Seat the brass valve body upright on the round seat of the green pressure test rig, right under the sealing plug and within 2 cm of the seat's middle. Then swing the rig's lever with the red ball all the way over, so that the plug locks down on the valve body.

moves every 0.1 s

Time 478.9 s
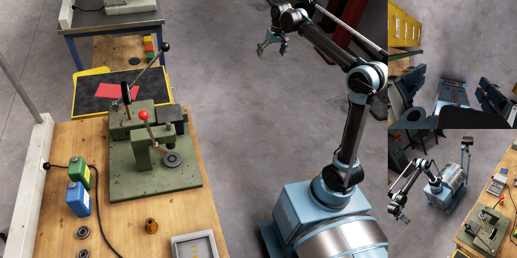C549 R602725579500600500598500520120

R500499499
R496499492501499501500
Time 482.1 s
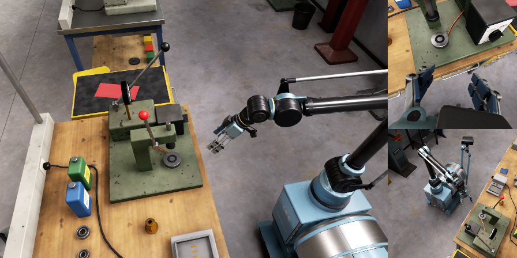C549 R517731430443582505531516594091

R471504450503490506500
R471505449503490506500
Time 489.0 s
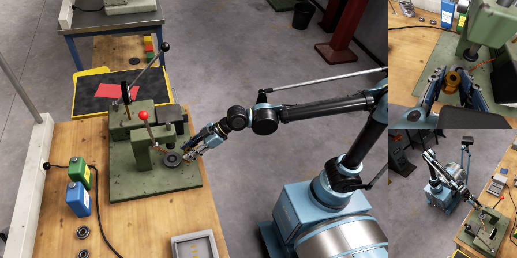C549 R489733422425564483478500598039

R496495519
R497496510
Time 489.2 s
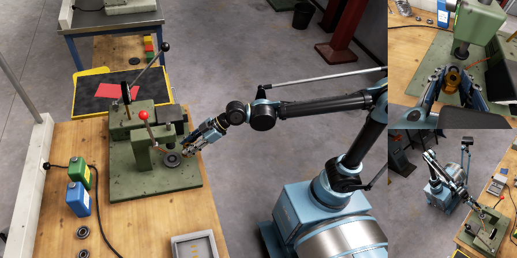C549 R488732427425564484478499598039

R499498503
hold
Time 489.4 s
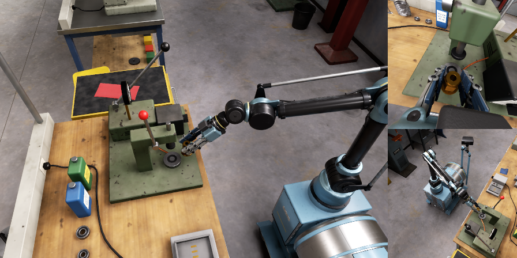C549 R488732428425564484478499598039

hold
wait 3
R500498498
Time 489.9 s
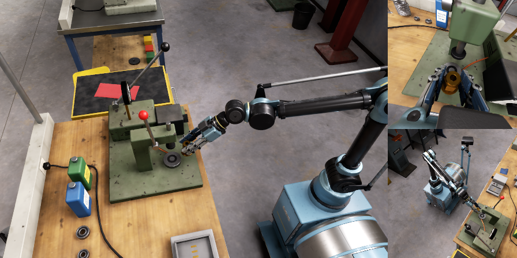C549 R488732428425564484478499598039

hold
hold
hold
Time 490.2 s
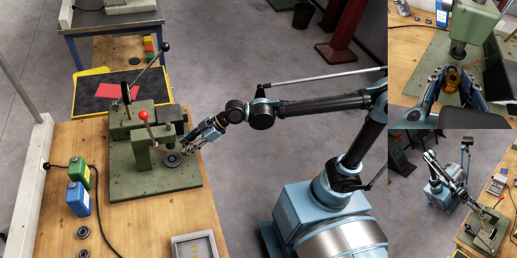C549 R488732428425564484478499598039

R494501497
R486504496
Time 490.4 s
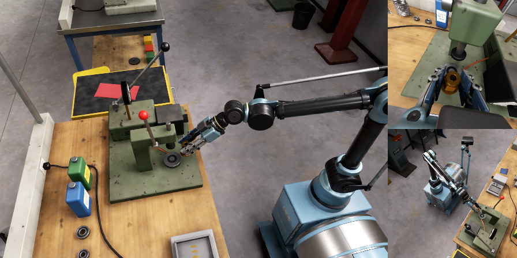C549 R486733428425564484478499598039

R478508495499500500500
R475509494
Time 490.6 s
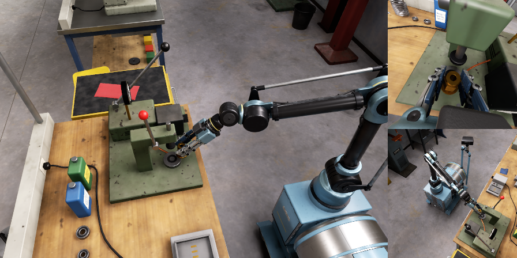C549 R482735427425564484478500598039

R475509494
R479508495
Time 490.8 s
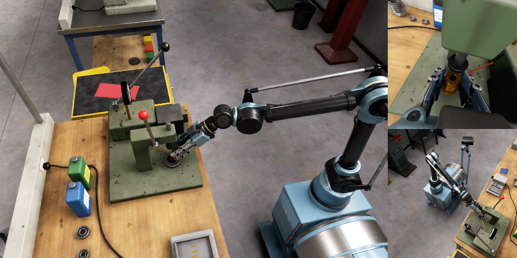C549 R475738426425564483478500598039

R485507496
R490506497500500500500
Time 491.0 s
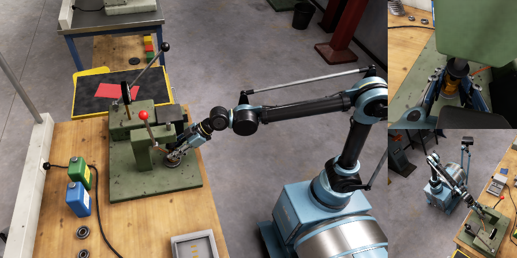C549 R472740425425564483478500598039

R494505498
R497504498
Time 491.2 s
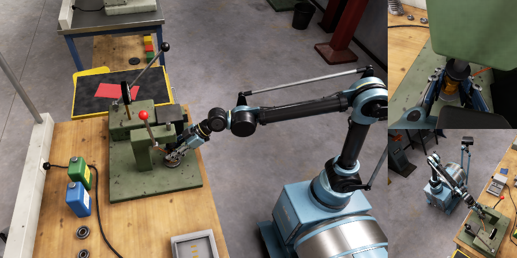C549 R471741425425564483478500598039

R499502498
hold
hold
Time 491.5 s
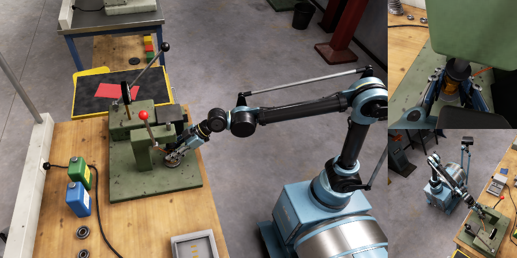C549 R471741425425564483478500598039

R500500498500500500529
R500499498
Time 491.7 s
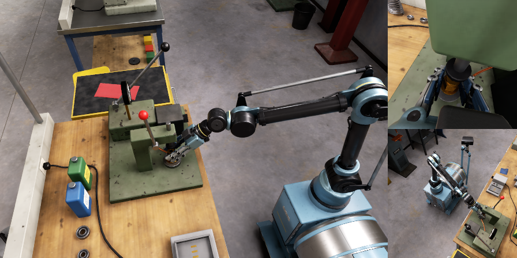C549 R471741425425564483478500598049

R500498499
R500498499
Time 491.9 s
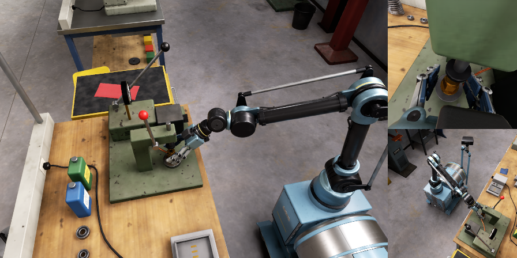C549 R471741425425564483478500598068

hold
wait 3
R509496501
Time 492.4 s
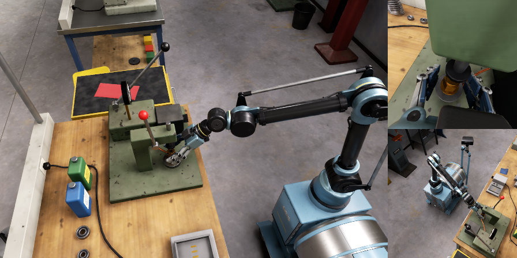C549 R471741425425564483478500598068

R519492503
R531487505
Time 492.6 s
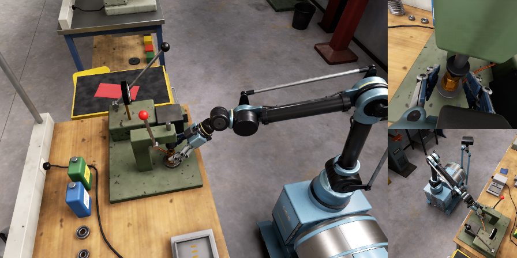C549 R474739426425564483478500598069

R537482505
R538472502
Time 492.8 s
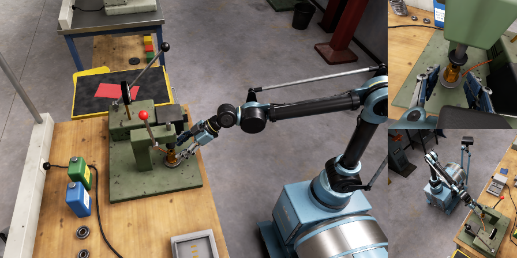C549 R480737427425564483478500598069

R533462498500500499500
R522453492
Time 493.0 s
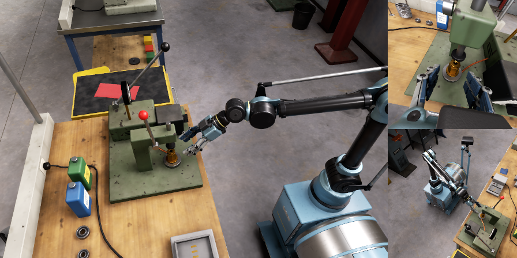C549 R490728428425564483478500598069

R511449488
R503447484
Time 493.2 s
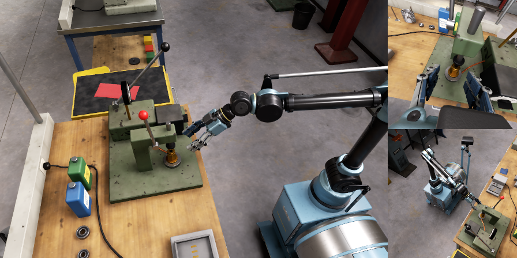C549 R492717426426565483478501598068

R500446483
R496447482
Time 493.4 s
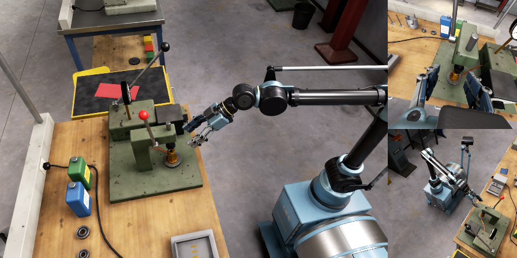C549 R493706423426565483479501598068

R492448482
R485449481
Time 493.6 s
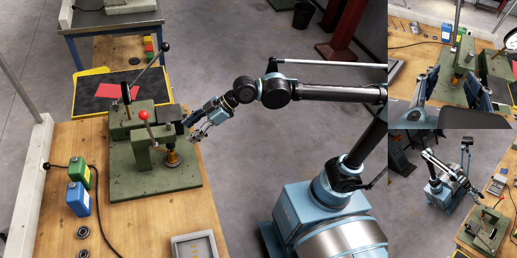C549 R492695419426565483478501598068

R479451481
R472454481
